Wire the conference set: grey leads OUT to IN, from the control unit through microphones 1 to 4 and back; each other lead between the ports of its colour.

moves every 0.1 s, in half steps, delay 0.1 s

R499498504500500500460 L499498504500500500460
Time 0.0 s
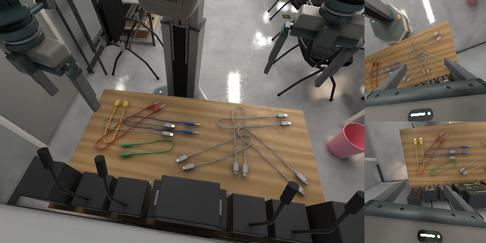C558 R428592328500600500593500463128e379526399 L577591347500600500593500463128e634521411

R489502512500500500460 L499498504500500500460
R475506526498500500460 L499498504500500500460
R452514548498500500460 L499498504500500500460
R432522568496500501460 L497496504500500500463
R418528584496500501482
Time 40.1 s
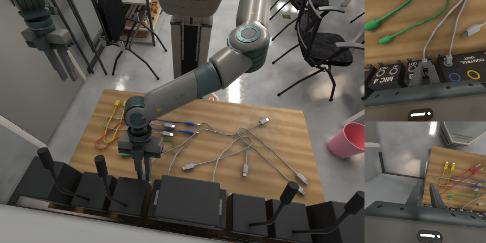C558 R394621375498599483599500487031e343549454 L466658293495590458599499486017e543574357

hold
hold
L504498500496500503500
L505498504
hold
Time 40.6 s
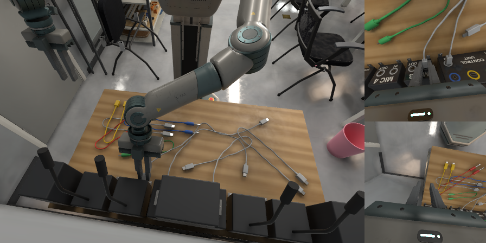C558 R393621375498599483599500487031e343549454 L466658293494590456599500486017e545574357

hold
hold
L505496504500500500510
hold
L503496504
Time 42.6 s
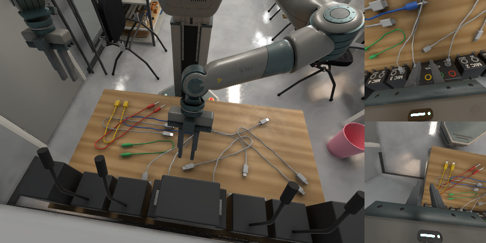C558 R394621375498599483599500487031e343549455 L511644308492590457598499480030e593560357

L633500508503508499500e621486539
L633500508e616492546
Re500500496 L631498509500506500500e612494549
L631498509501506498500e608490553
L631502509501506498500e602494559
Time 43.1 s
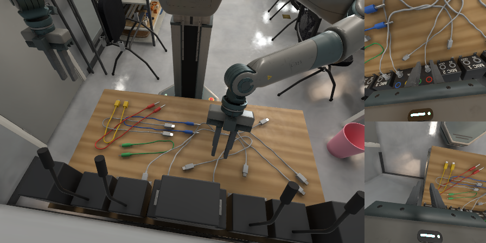C558 R394621376498599483599500487031e343549455 L539644309490590458597499475030e619558367

L630502506503506499500e597494561
L624510504e585498560
L595528496
L561540489
L527534489
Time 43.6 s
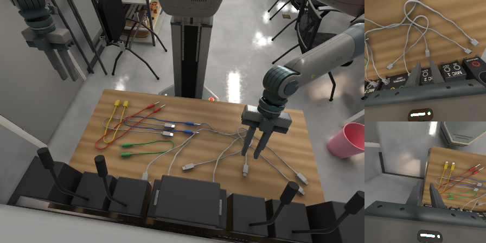C558 R394620376498599483599500487031e343549455 L559648309489591460596500473030e635559378

L510518494
hold
hold
hold
hold
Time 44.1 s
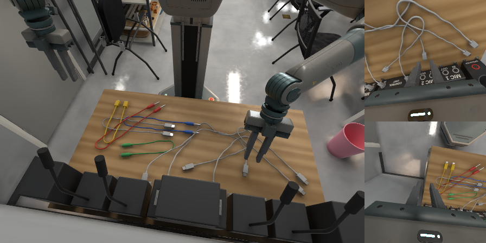C558 R394621375498599483599500487031e343549454 L560650308489591460596499473030e635560378

hold
hold
L499498502
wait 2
L499516497499502502500
L497538492
L496564485499502502500
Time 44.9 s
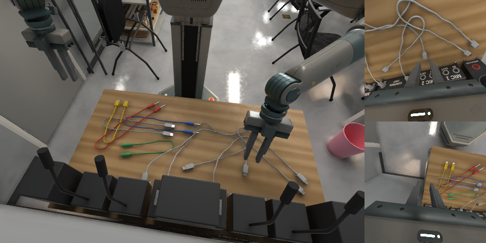C558 R394621375498599483599500487031e343549454 L560653307489591459596500473030e635561378

L493576481499502502500
L493570481
L495554487
L499530493e485514490
hold
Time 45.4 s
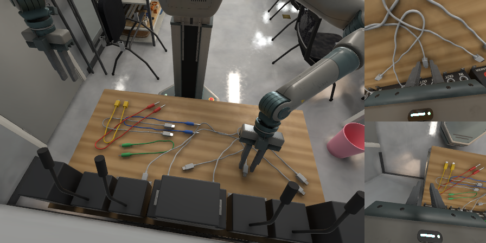C558 R394621375498599483599500487031e343549454 L558666303488591460596501472030e630569375

hold
L501498503498500499470
hold
hold
hold
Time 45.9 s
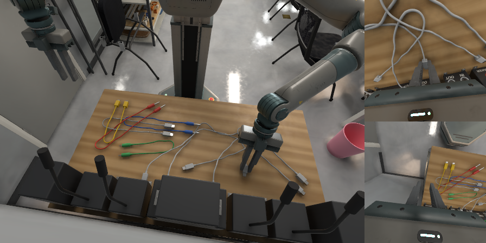C558 R394621375498599483599500487031e343549454 L558666303488590459596500472017e630569375

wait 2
L505484513
L509466528
L513438548500498500500
L508422553502496501500
L488420516502492501500
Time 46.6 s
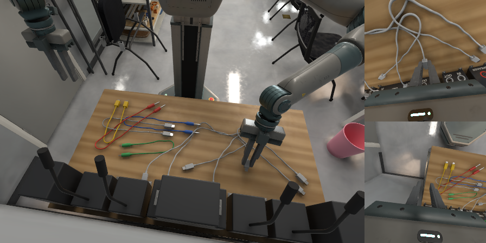C558 R394621375498599483599500487031e343549454 L560658310488590458596500473017e635565379

L461432470502488501500e457466464
L438450426500486500500
L432470406501484498500
L442504406498486499500
L458534416498488499500
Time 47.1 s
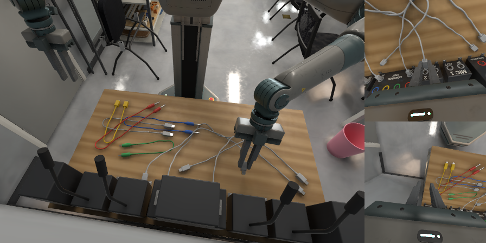C558 R393621375498599483599500487031e343549454 L548650295493591459599500483017e622561369

L476552438e434536467
L489550457497496501500e451530477
L497534479e476522491
Le490512498
hold
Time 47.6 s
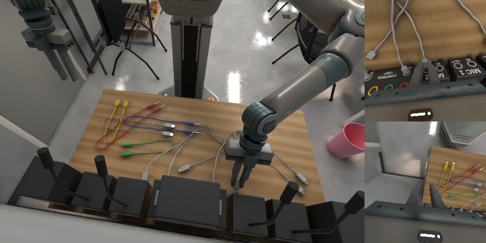C558 R394621375498599483599500487031e343549454 L545658287494590458599500486017e613566364

hold
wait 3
L502498501
L503498499
L503498495498498499500
L502498492
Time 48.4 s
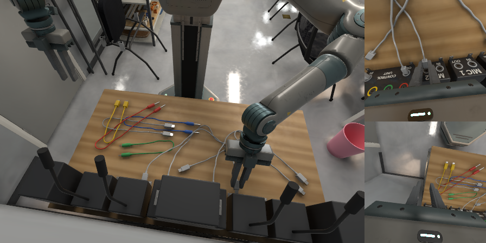C558 R394621375498599483599500487031e343549454 L546658287494590457599500486017e613566364

L501498489
L499496488
L500496487
L500498487
L500498487
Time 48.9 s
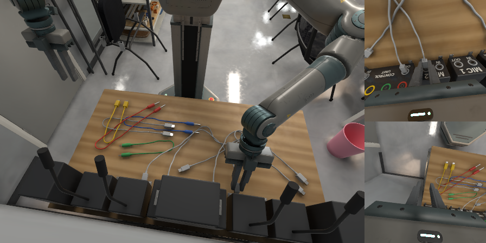C558 R394621376498599483599500487031e343549454 L545658284494590457599500486017e611567363

L499498484
L500498482
L500498480
L500498478
L499498473
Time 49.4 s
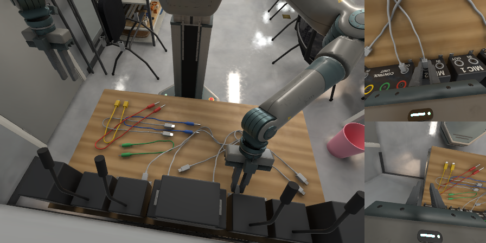C558 R394620376498598483599500487031e343549454 L545658283495591459599500486017e609567363

L498500471
L499498473
L503500499497500501500
hold
hold
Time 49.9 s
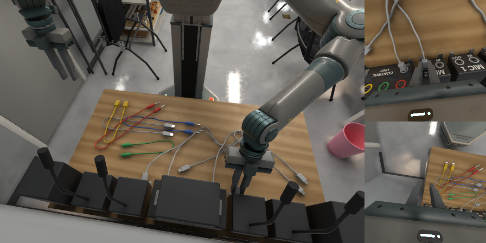C558 R394621376498599483599500487031e343549454 L545658282495591459599500486017e609567363

hold
hold
hold
L502498501497500501500
L502498505
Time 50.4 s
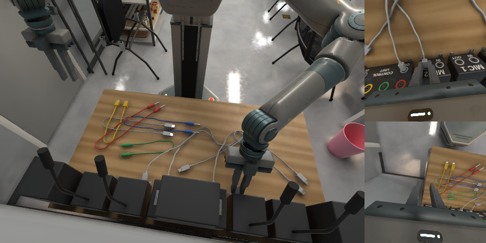C558 R394621375498599483599500487031e343549454 L545658282495591458599500486017e609567363

hold
L502498505497500501500
hold
hold
hold
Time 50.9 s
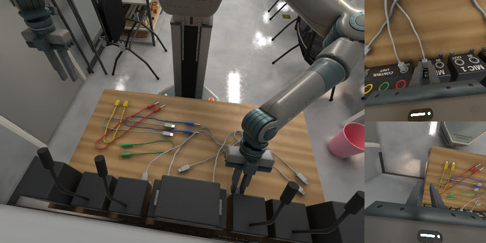C558 R394621375498599483599500487031e343549455 L545658282494590457599500486017e610568363

L501498503
hold
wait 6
L501498503500500500510
hold
L502498501500500500503
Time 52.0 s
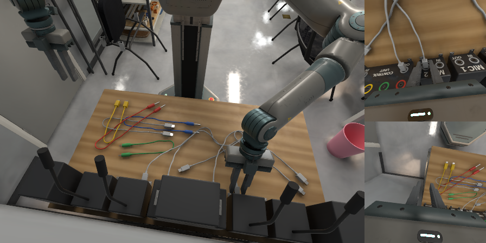C558 R394621375498599483599500487031e343549455 L545658282494590457599500486027e610568363

L504488511
L507472528
L505448551500508500500
L498428570500520500500
L475428577502538501500
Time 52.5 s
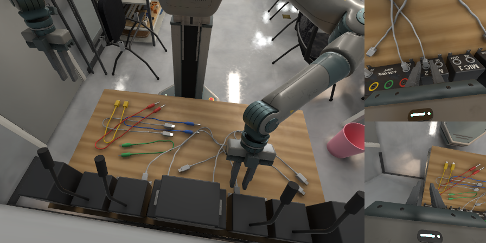C558 R394621375498599483599500487031e343549454 L545649290491590457598500480030e616564366

L444444571502554501500e524466511
L418470556502568501500e494476495
L404488543503572499500e476488486
L403498536503574499500e466498482
L402498533502574501500
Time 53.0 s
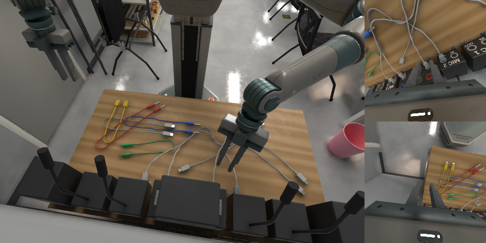C558 R394621375498599483599500487031e343549454 L529644300475591466580500440030e617559366

L400502534502574501500
L393510535500572500500
L400520528500560500500
L421538518500542500500
L452538508500522500500
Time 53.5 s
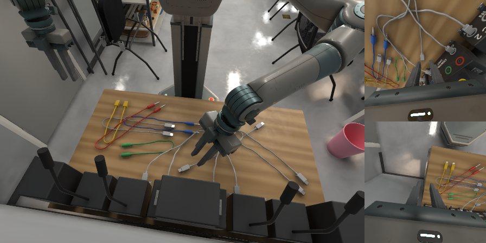C558 R394621375498599483599500487031e343549454 L508648306462591482543500410030e604563360

hold
hold
hold
hold
L502502501e493496497
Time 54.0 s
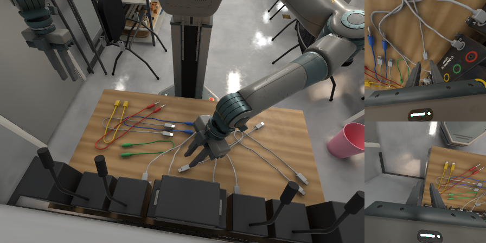C558 R394621376498599483599500487031e343549454 L505651307461591484539500408030e602565360

L498516499
L494534495499502502500
L488556492
L486572491
L486570493
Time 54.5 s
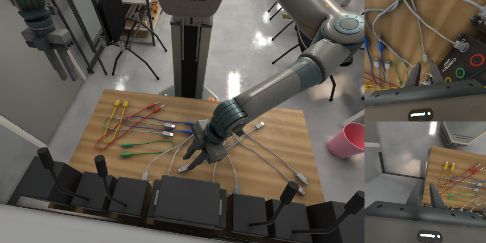C558 R394621375498599483599500487031e343549455 L503661305461591484538501408030e598570359

L488554497
L494530499
hold
hold
L502498501500500500470
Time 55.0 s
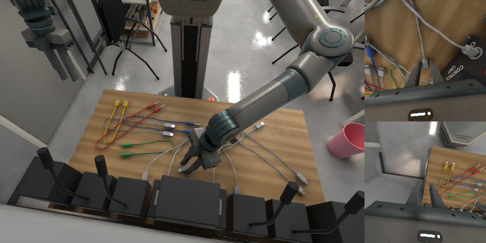C558 R394621375498599483599500487031e343549455 L501667305461591484539500408030e595575359

hold
hold
hold
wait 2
L515480511
L530462521e536472508
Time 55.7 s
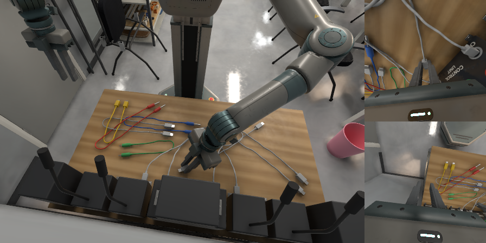C558 R393621375498599483599500487031e343549455 L502666305461591484539500408017e595575359

L553436532e564452515
L573422541
L594422544500494500500
L610432543500486500500
L623446538502478501500
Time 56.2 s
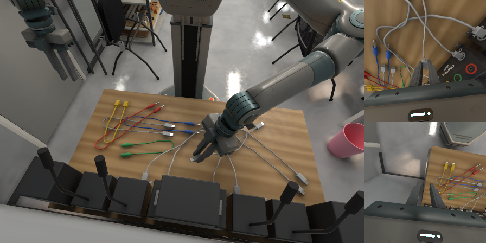C558 R394621375498599483599500487031e343549454 L517652312461590482542499409017e614564365

L630458535502470501500e611470564
L635464533502464501500e603470567
L636466531500460500500
L638472521500456500500
L639478510500454500500
